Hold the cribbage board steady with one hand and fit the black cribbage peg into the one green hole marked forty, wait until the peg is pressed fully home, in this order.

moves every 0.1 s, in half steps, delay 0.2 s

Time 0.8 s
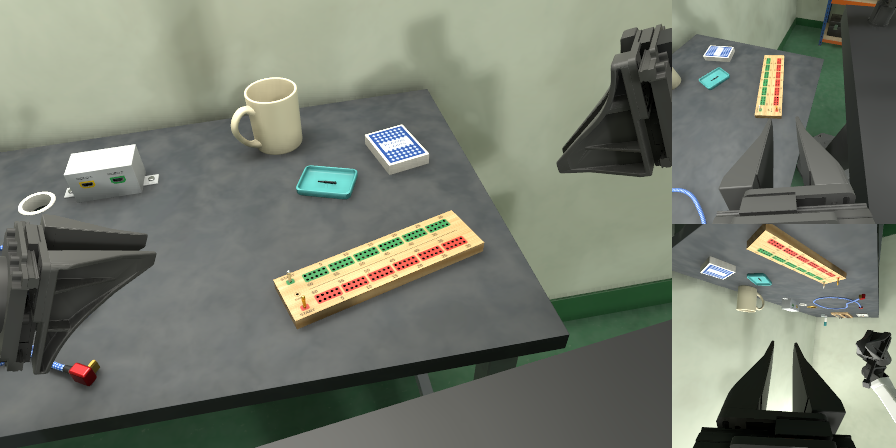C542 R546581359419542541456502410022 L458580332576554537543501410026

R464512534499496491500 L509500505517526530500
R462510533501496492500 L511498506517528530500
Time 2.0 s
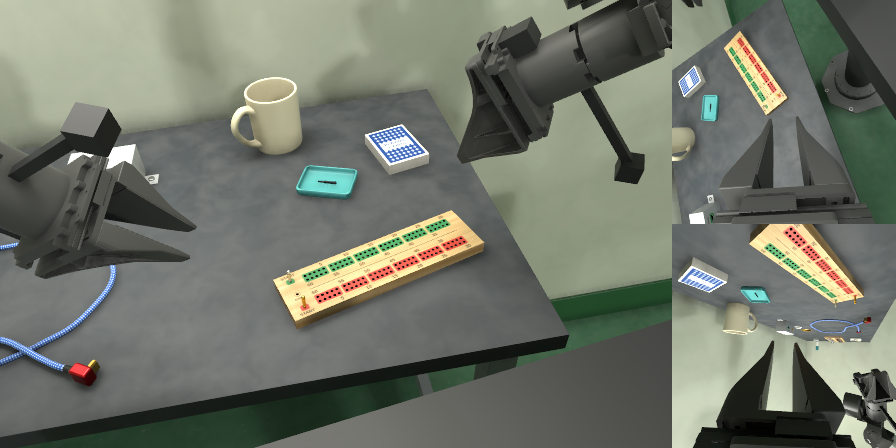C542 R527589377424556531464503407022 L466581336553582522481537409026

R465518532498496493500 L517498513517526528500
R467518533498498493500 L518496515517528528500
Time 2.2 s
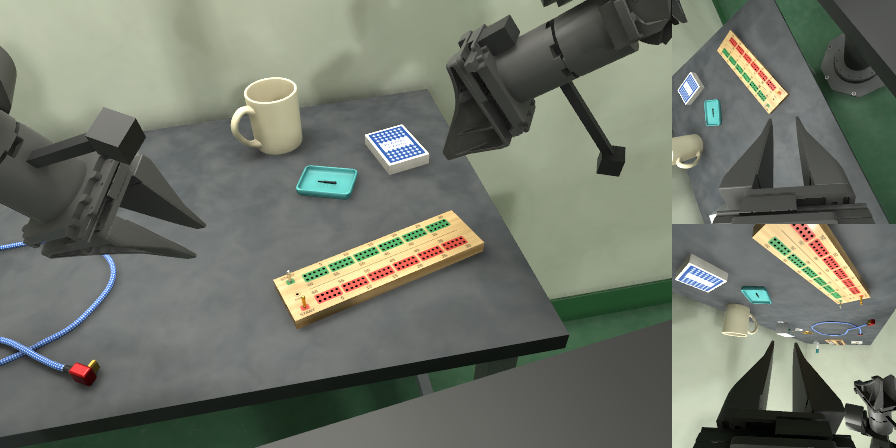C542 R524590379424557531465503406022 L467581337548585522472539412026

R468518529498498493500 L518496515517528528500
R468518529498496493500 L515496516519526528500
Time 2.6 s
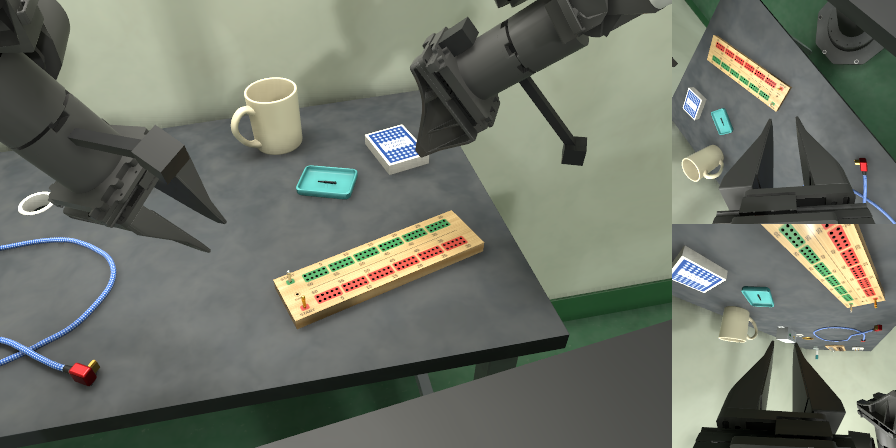C542 R517593385426561528467504406022 L470581339537590523450540423026

R466516530 L515492516517528528500
R464518529498496493500 L515496516517526528500
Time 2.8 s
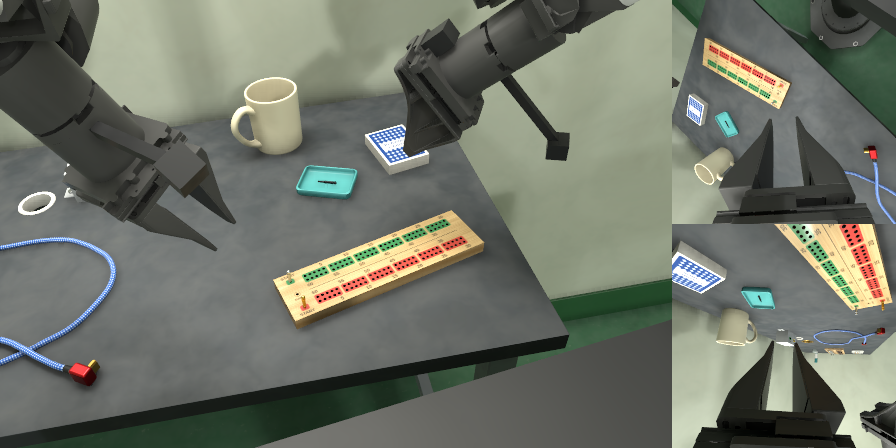C542 R514594388427563527468503405022 L472581340530592525440539430026

R463522531498496493500 L514500514516526527500
R465522532497496490500 L514502514516526527500
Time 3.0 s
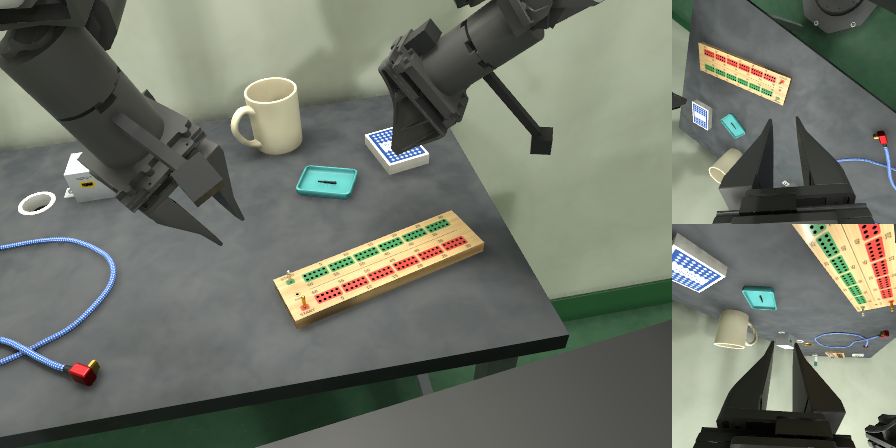C542 R511596391427564526469504405022 L474581341524593528430536438026

R466520530497496490500 L513498516516528527500
R466520530496496492500 L513498516516528527500
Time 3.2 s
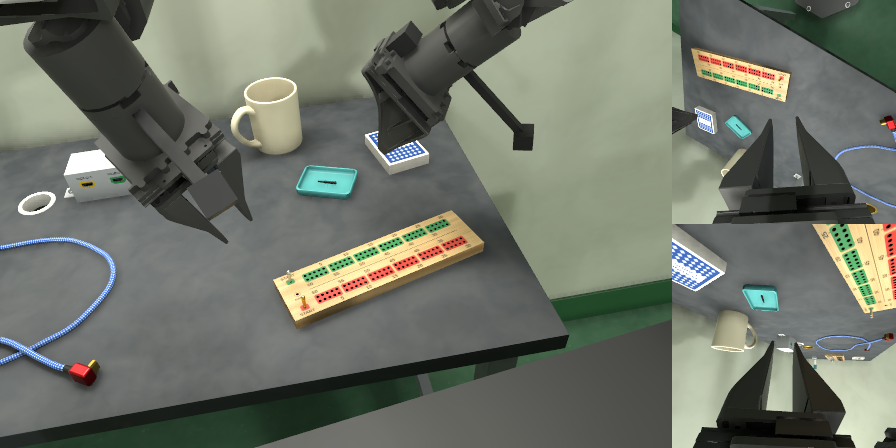C542 R506598395429566524471504404022 L475581343517594531421531448026

R469520527496496492500 L512498515516526527500
R471522528497496490500 L510498512516526527500
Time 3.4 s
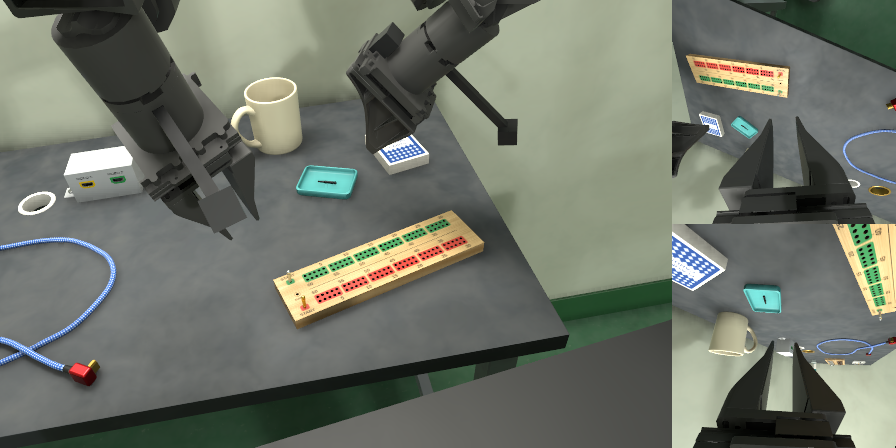C542 R503599398430568522473503404022 L477581344511593534413526457026

R471524528499496491500 L511496510517526528500
R471524526499496491500 L509496510516526525500
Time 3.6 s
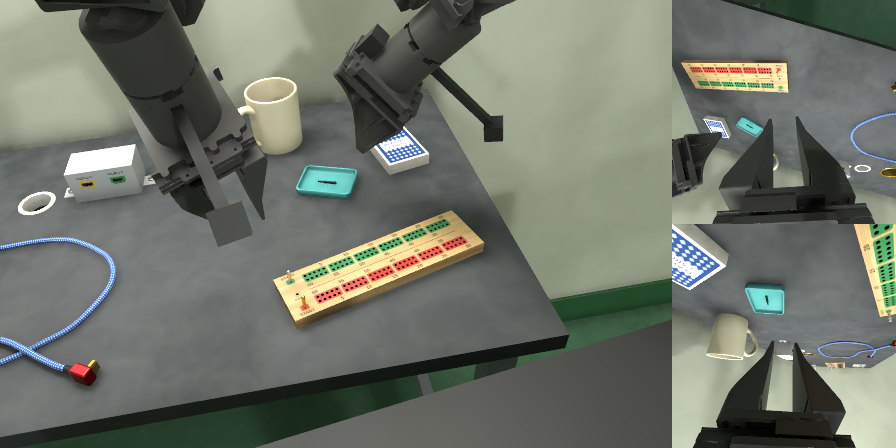C542 R500601401432570521474503403022 L477581345506592538408520466026

R472524524497496490500 L507496509517524523500
R475520523496496492500 L506498507515522523500
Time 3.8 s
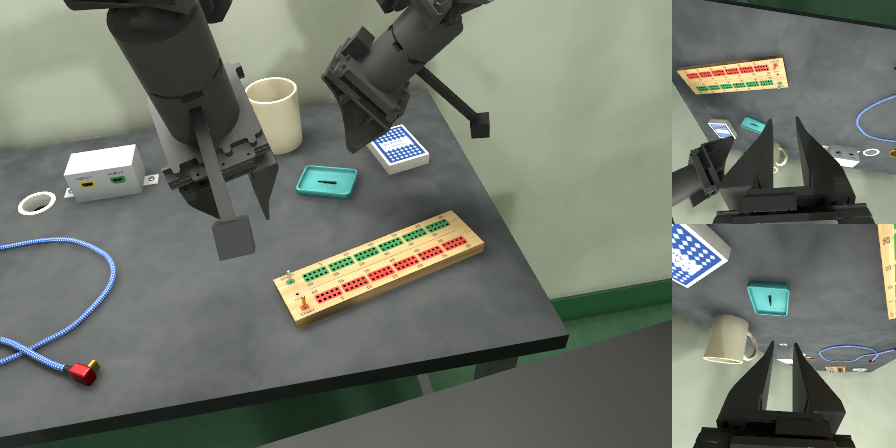C542 R497603403433572520475504403022 L479581346501591542404513475026

R477520521496496492500 L505500504513522522500
R480520518497496490500 L505500504511520521500
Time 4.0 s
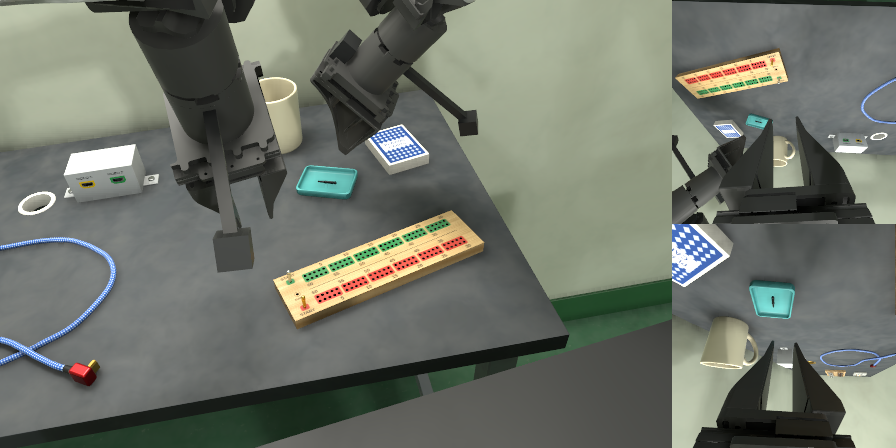C542 R495604405434573518476503403022 L479581346499589546402508481026

R481522516497494490500 L502498505512518519500
R484522513 L502496505511518517500
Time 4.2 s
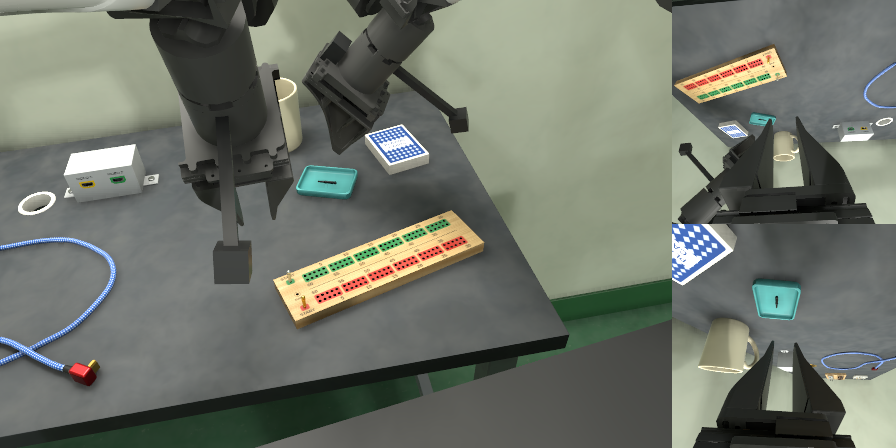C542 R492606408436575517478503403022 L480581347495586550401500490026

R487524512498498495500 L501496503510516514500
R488524508 L501498503508514514500
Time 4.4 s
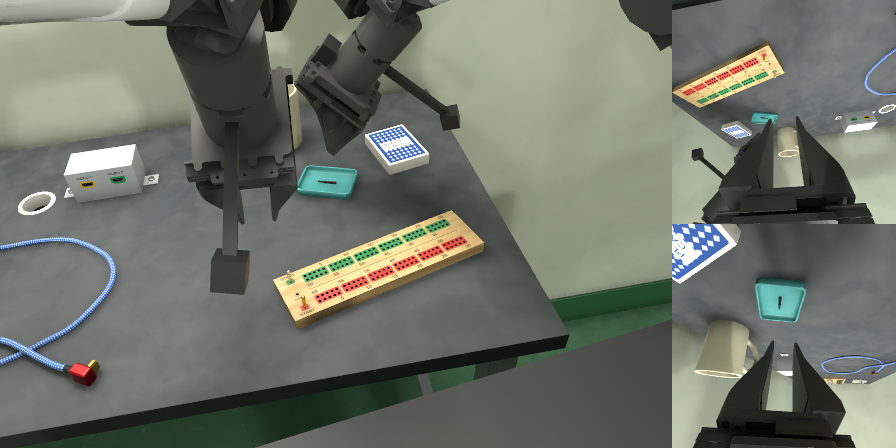C542 R491608409437576515480503402022 L480581347493584553400494495026

R489522507501500498500 L499498502508512512500
R492516504 L499498502507508509500
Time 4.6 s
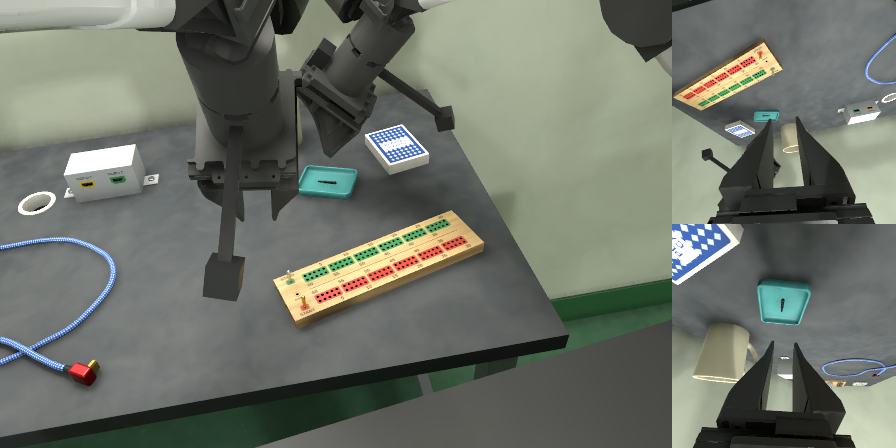C542 R490609410438577515480502402022 L480581347492583555400491499026

R497510503500500500500 L499498502
hold
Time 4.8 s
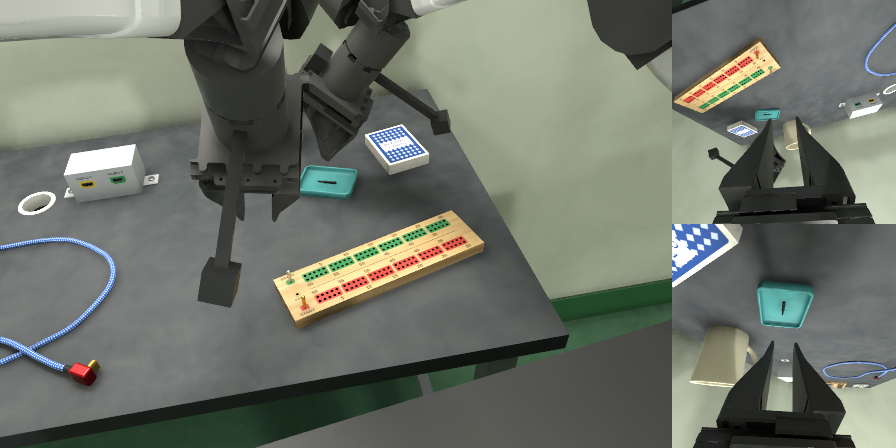C542 R489611411438577515480502402022 L480581347490581558401487502026

hold
R492520499499500502500
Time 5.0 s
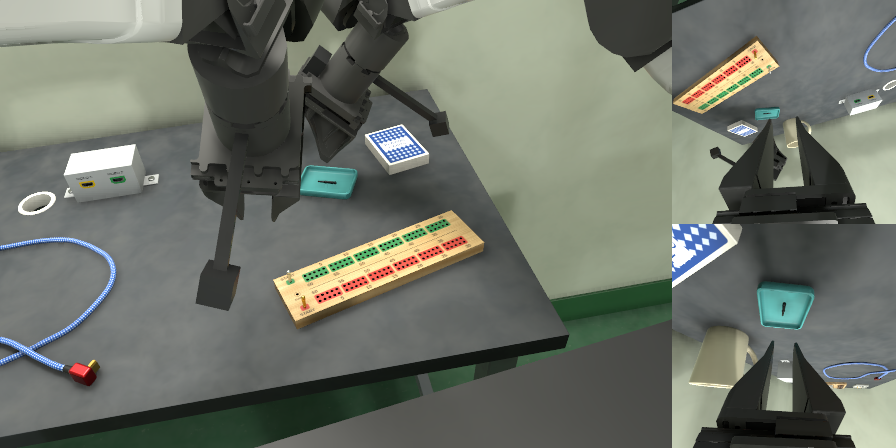C542 R489611411438577515480502402022 L480581347490581558401486503026

R489534502
R490546503
R496550500
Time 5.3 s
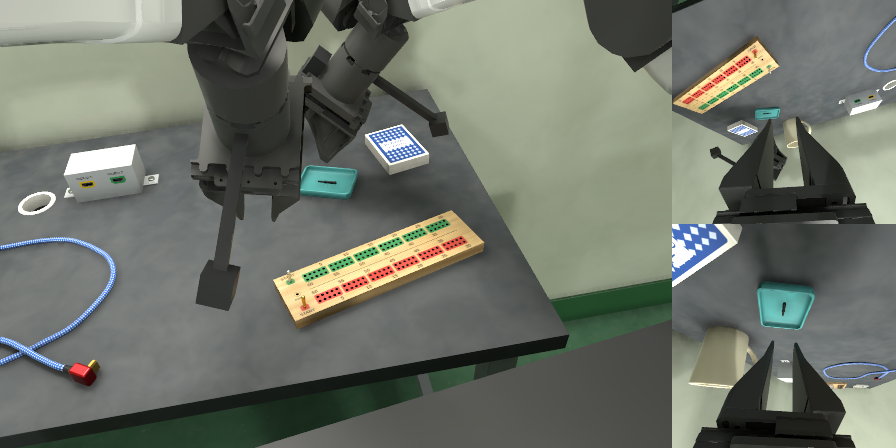C542 R488612411437577515480502402022 L480581347490581558401486503026

R494546498497500501500
R493540495
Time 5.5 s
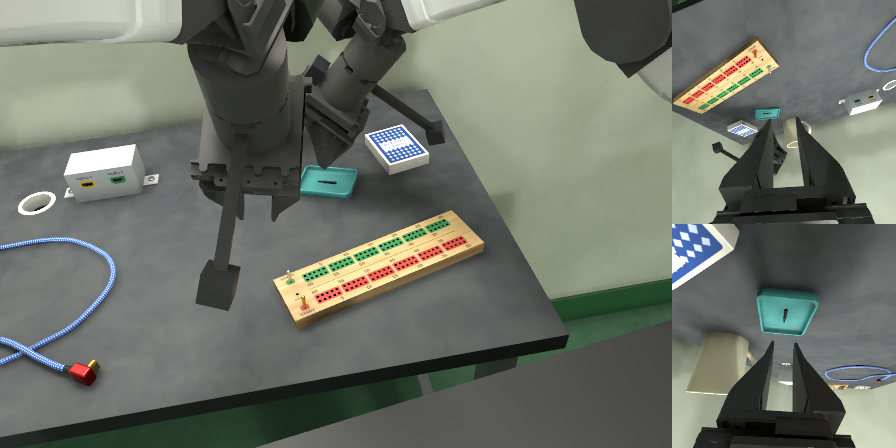C542 R487617412437576515479502402022 L480581347490581558401486503026

R494532498499500502500
R496524499
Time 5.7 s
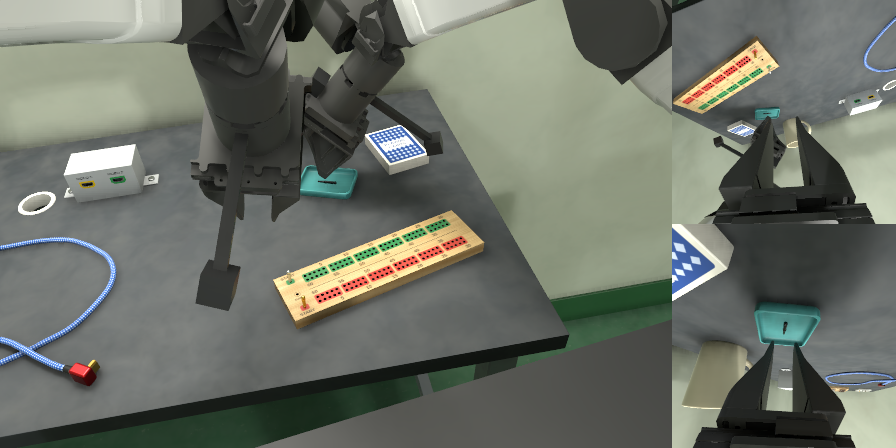C542 R487620412437576515479502402022 L480581347490581558401486503026

R497520497
R500516496
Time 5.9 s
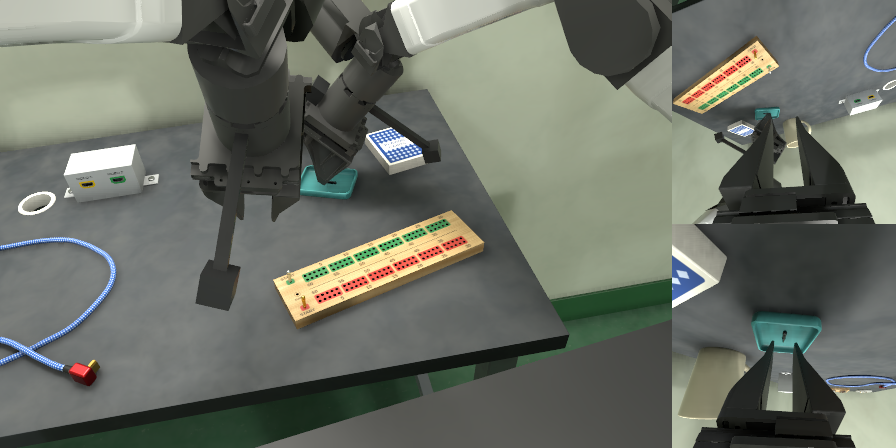C542 R486622412436576515479502402022 L480581347490581558401486503026

R500514496
hold
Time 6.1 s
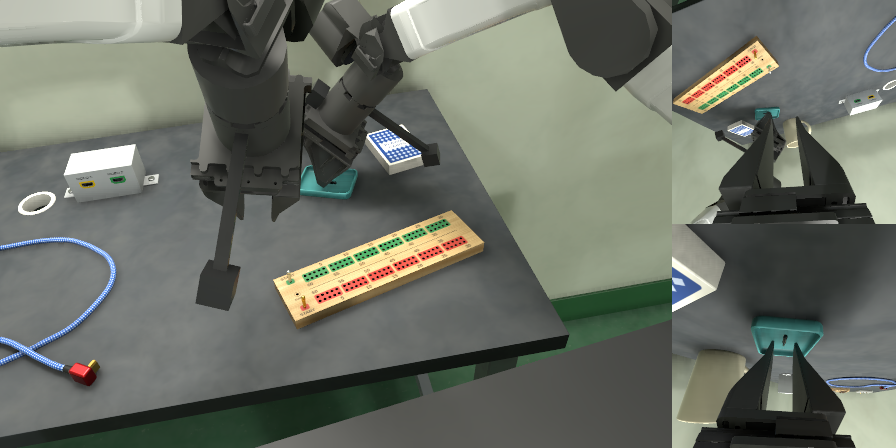C542 R486623412436576515479502402022 L480581347490581558401486503026

hold
R502514494496498499479
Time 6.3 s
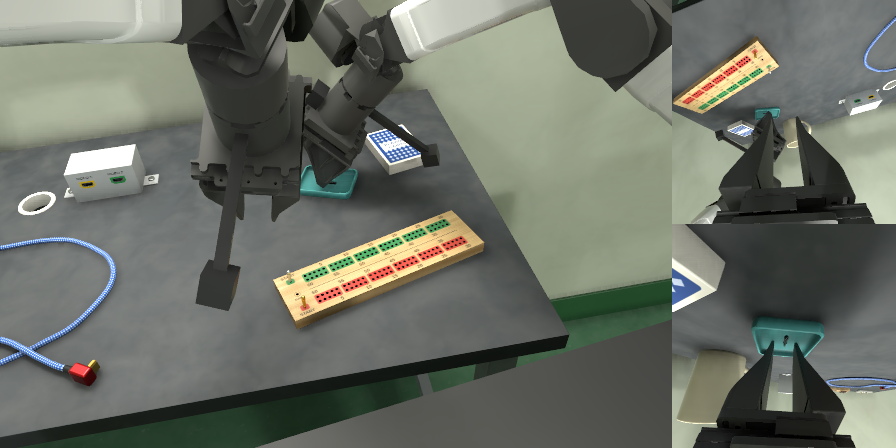C542 R486623412436575516479502402022 L480581347490581558401486503026

hold
hold
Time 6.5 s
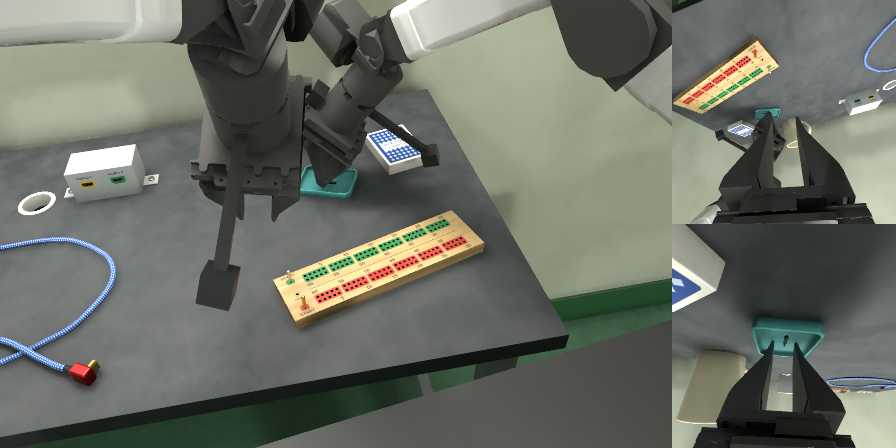C542 R486623413436575515479502402010 L480581347490581558401486503026

hold
hold
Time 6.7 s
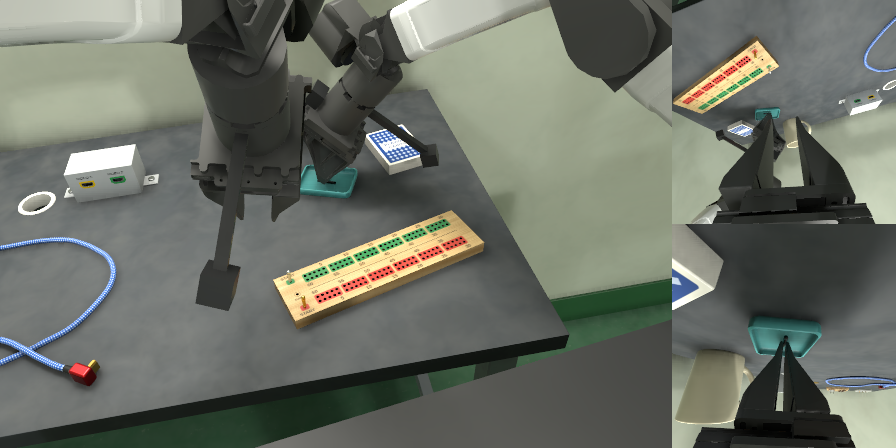C542 R486623412436575515480502402003 L480581347490581558401486503026

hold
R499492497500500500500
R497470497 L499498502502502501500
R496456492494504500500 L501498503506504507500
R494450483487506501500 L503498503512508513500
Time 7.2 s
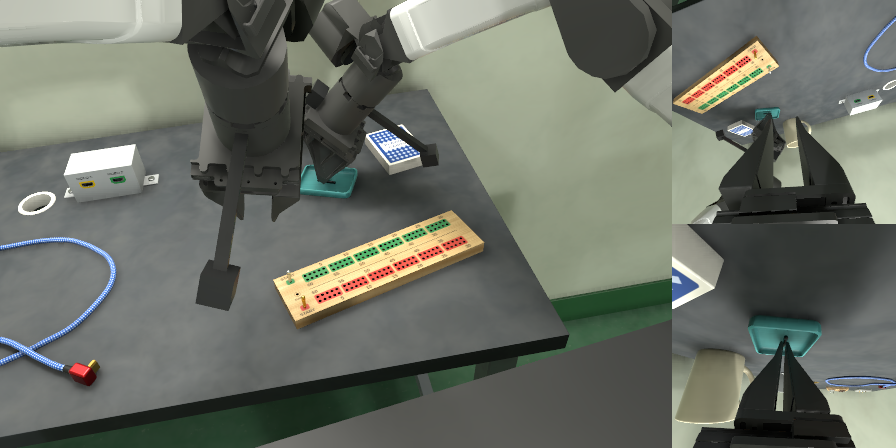C542 R486622412436575515480502402003 L479581347490581558401486503026

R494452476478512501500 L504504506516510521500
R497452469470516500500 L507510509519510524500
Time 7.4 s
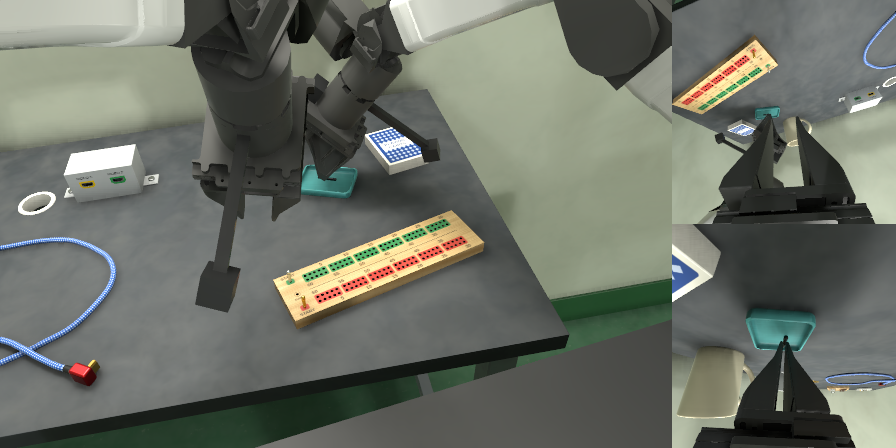C542 R486620411437576513478499402003 L480581347489579560401483504026

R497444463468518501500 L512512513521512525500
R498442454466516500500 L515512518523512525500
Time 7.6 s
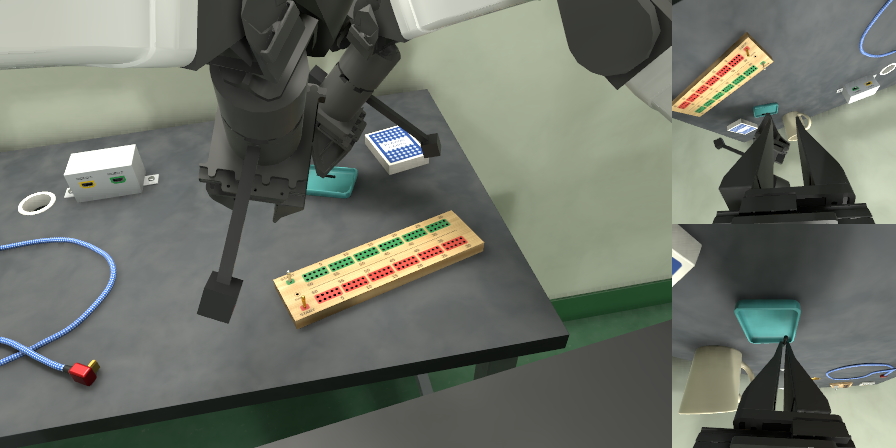C542 R486615407438578508472488405004 L481582348484574566404474507026

R503448446464516500500 L520514522520512527500
R504454442465518498500 L523516524520512527500
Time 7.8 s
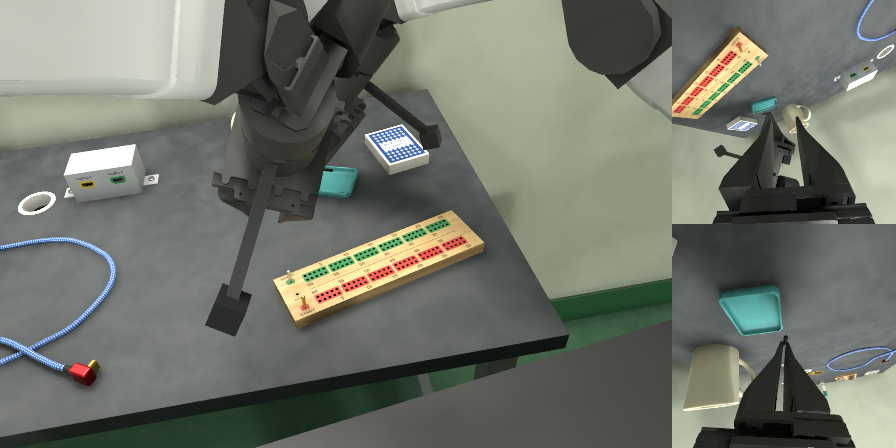C542 R486610403438578503467477408003 L482583350481567572406465508026

R504458437465518498500 L523516524520514527500
R503460433463518497500 L523516524522514527500
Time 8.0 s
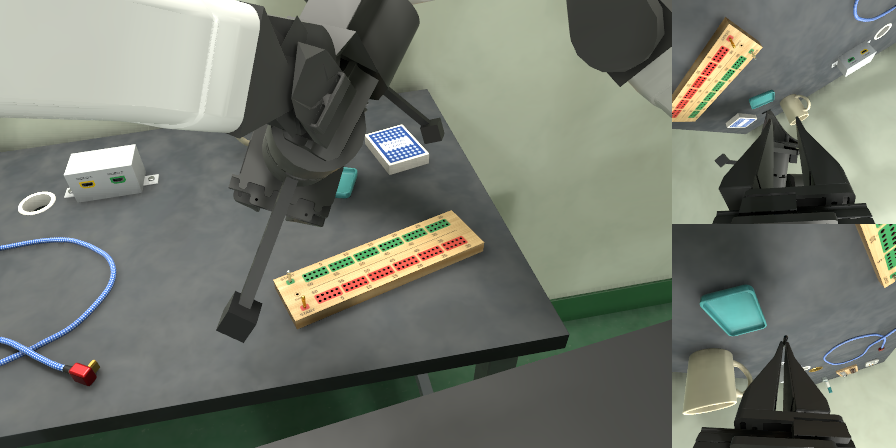C542 R486606398439579497461467414003 L484584352479560577410457509026

R506460432463518497500 L525516526522512527500
R507462434465518498500 L525516524520512527500
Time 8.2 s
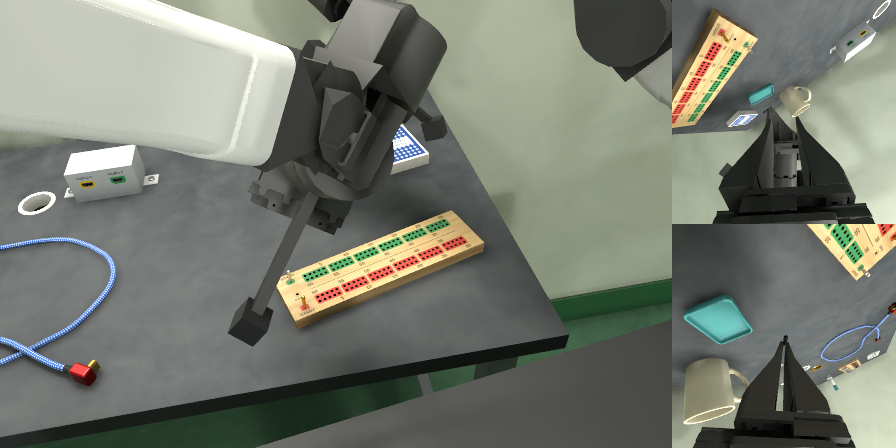C542 R487604393439579493457460419003 L486585354478555581414451510026

R505464440465518498500 L523514524521512525500
R503468446463518497500 L522514521521514525500
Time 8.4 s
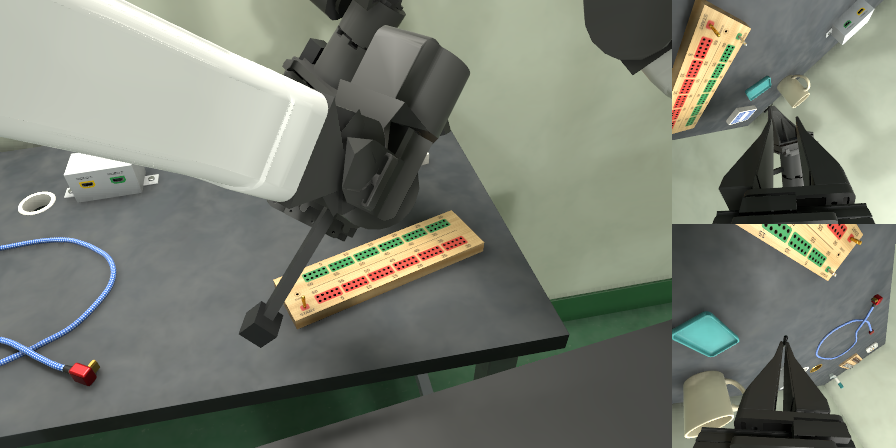C542 R487601387440579487452451428003 L488586356476546585419442509026

R503472456462520499500 L521514518520514527500
R507476464465520498500 L518512515520512527500
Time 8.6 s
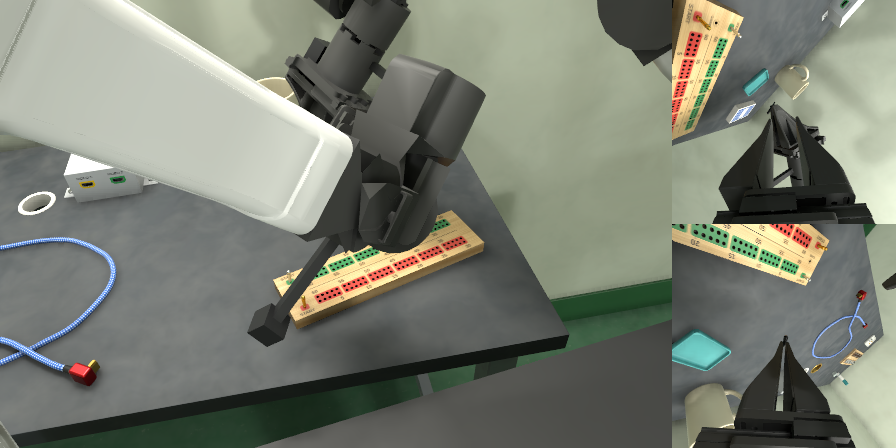C542 R487598382439577481447443437003 L491587359476538589424435508026

R504484467467516496500 L513508511519510524500
R502492477469514497500 L509504505518510521500
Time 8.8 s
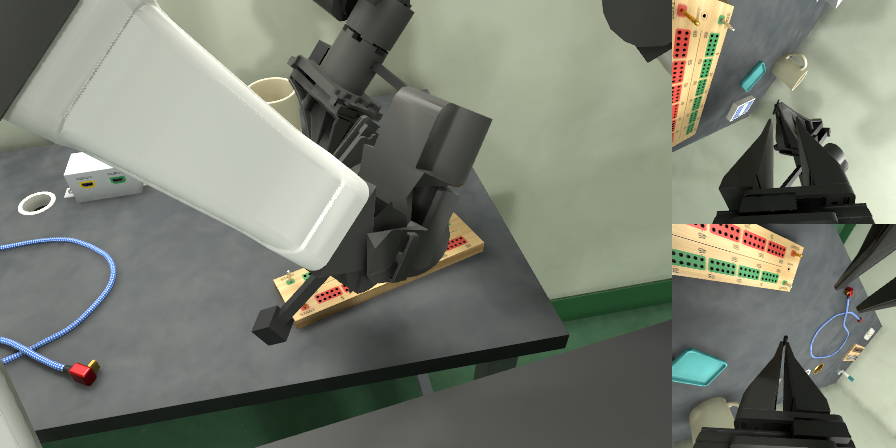C542 R488596378438575476442436449003 L492589360477530593430428506026

R500494487475512499500 L505502504515508516500
R502496494479510499500 L504502501510506512500
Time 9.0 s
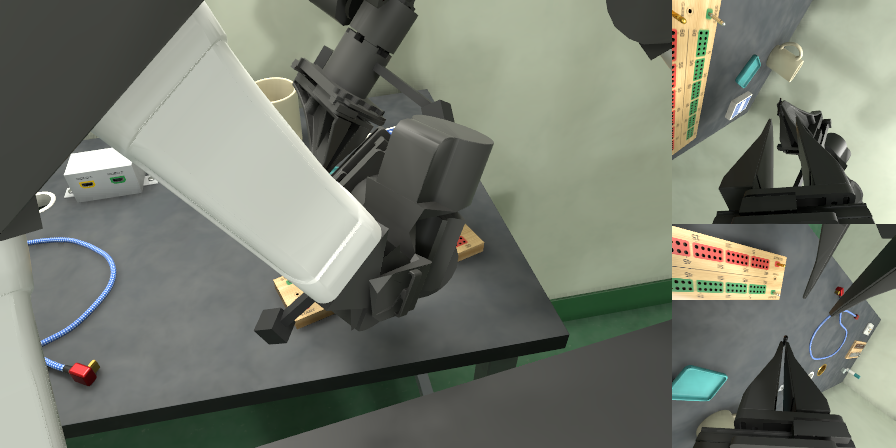C542 R488594375438572470439431461003 L494589362479521596438422503026

L500502500505504508500
R501506496492504497500 L501502498
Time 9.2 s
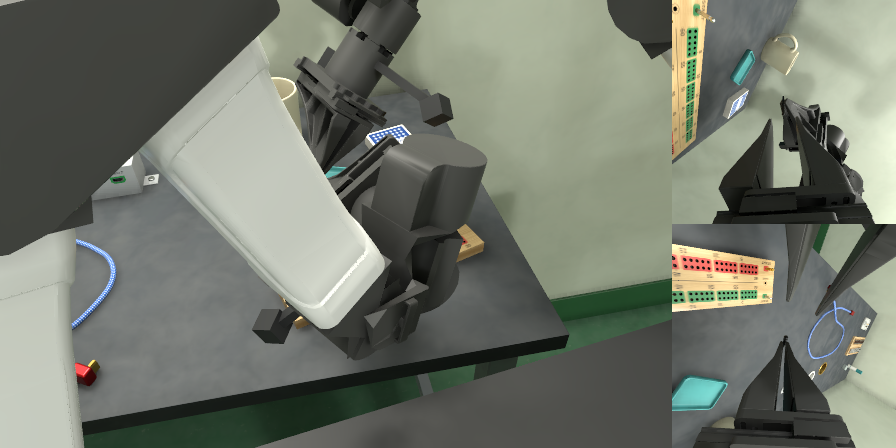C542 R488593374436570468438429468003 L494589362480516597441419501026

R501506498496502499500
hold
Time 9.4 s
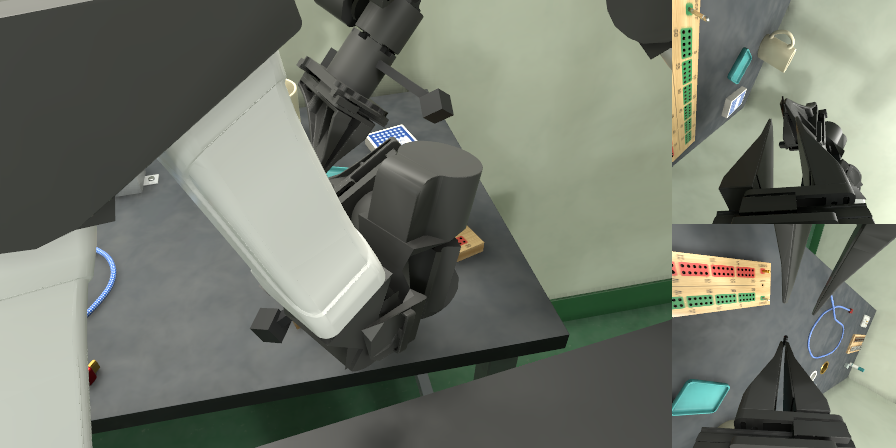C542 R488593374436570467437428469003 L494589362481514597442419500026

L500504500
L498504510
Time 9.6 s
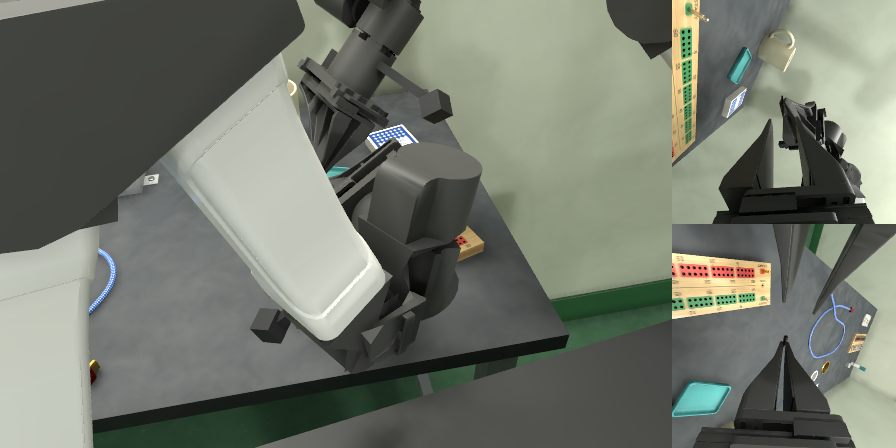C542 R488593374436570468437428470003 L494589362481514597442418501026

L499502521500500500500
L499500527
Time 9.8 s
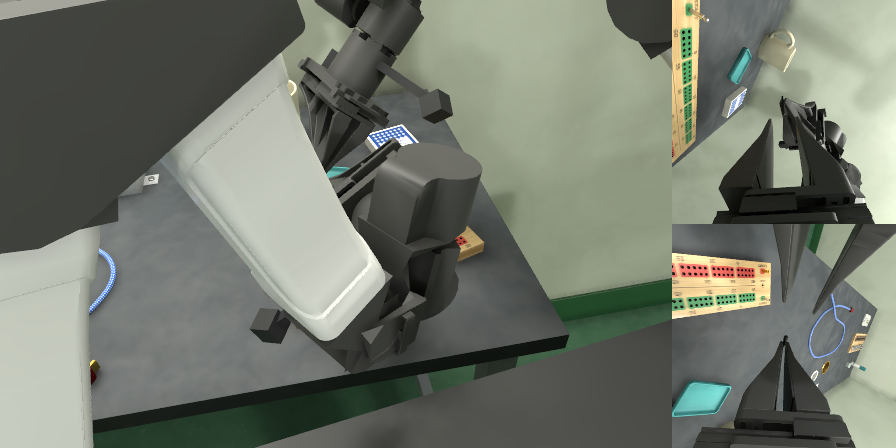C542 R488593374436570467437428470003 L494589362481514597442418500026

L499500527
L499502527
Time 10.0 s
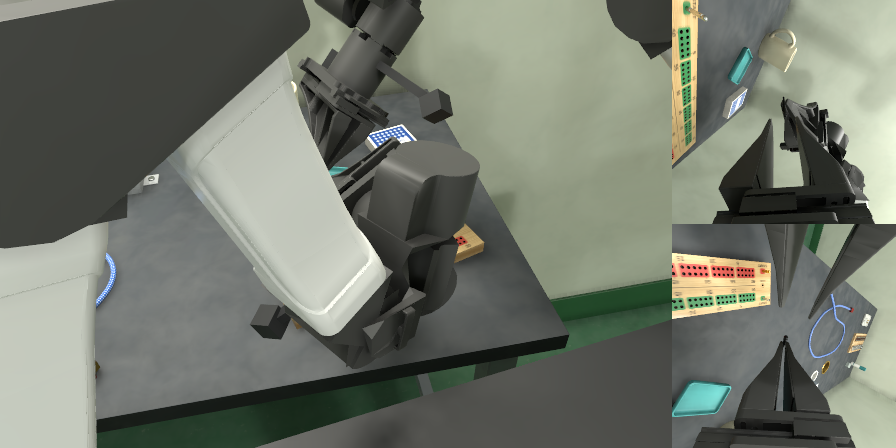C542 R488593374436570467437428470003 L494589365481514597442418501026

L497504526503502499500
L498506523
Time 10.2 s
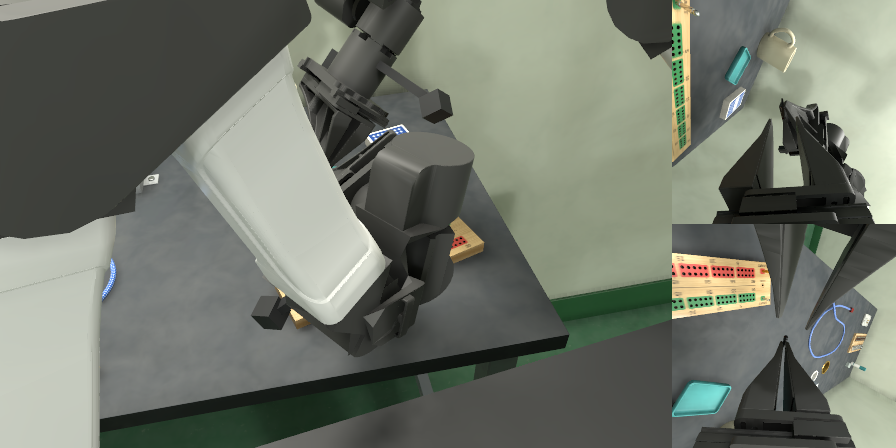C542 R488593374436570467437428470003 L493589367481514597442418500026

L499506519
hold
